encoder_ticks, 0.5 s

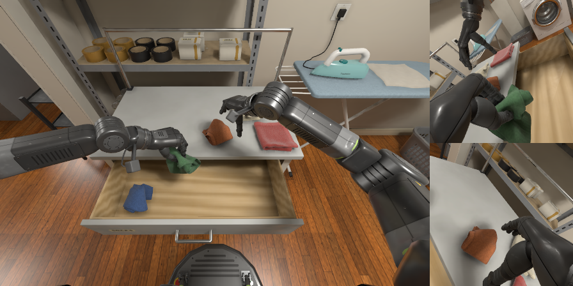R joints 61 33 -58 105 44 -68 32, 536 -58 960, 15 9 -98, 85 49 18, 96, tips 16 -12 123, 21 104 125, 4 106 125, -13 107 121, -28 104 103. L joints 79 60 -94 118 82 -30 -7, 419 116 914, 11 -20 -97, -44 87 -23, 9, tips 20 -28 126, 20 -53 126, 3 -50 127, -12 -48 121, -28 -49 109. Torso joints 300. Base. Head 0 49. Camera 87 1 1386, 63 0 -77, 0 -100 0
2745,2421,1386,3246,2544,1273,2417,96,16,-12,123,21,104,125,4,106,125,-13,107,121,-28,104,103,2949,2732,980,3393,2982,1708,1968,9,20,-28,126,20,-53,126,3,-50,127,-12,-48,121,-28,-49,109,300,0,0,2048,2047,2601

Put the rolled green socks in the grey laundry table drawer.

2745,2421,1386,3246,2544,1273,2417,96,15,-12,124,21,106,125,4,106,125,-13,107,121,-28,104,102,2888,2676,969,3360,3141,1692,1679,0,17,-52,118,19,-38,120,5,-43,123,-12,-47,120,-28,-49,109,300,0,0,2048,2047,2601
